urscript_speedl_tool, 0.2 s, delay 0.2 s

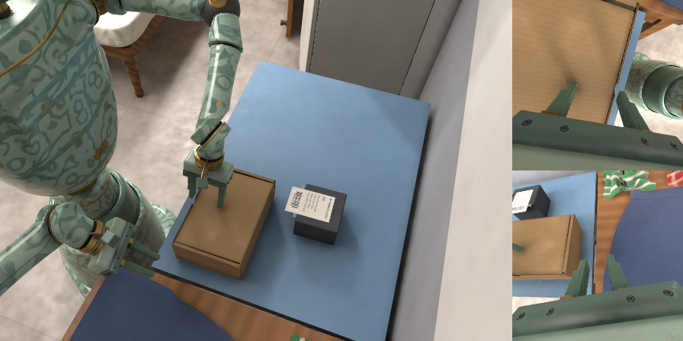R -229 919 378, 73 67 -14, -18 -1 -98, 30. L -124 965 578, -12 97 -21, -94 -4 34, 66. Base. Camera 1063, 0 83 56, 100 0 0

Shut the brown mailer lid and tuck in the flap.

speedl(in_tool([0.000, 0.000, 0.000, 0.00, 0.00, 0.00]), a=5) # right
rq_move(186) # right
speedl(in_tool([0.004, 0.000, -0.057, -0.03, 0.01, 0.00]), a=5) # left
rq_move(116) # left
set_base([0.000, 0.000, 0.00])
